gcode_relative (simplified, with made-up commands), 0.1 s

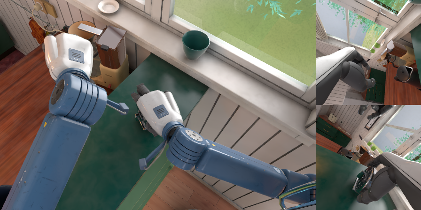R 566 221 1220, 41 1 -91, 88 24 40, 119, tips 21 -3 177, 34 144 179, 9 132 178, -14 57 94, -30 55 85. L 654 435 1413, 43 44 -79, -90 29 -33, 24, tips 21 -35 177, 22 -97 178, 9 -62 106, -14 -57 94, -30 -55 85. Camera 186 313 1968, 47 -16 -87, -23 -97 5

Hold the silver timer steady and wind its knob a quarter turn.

T1 G91 G1 X0.0 Y-0.1 Z0.0 A0.0 B0.0 C0.0 S116.8
T1 M100 (thumb) -0.1 3.5 0.5
T1 M100 (index) 0.0 -1.5 0.9
T1 M100 (ring) 0.0 0.0 -1.1
T1 M100 (little) 0.3 -0.4 -1.0
T2 G91 G1 X1.0 Y-5.6 Z-2.6 A2.6 B-1.8 C-2.6 S23.9
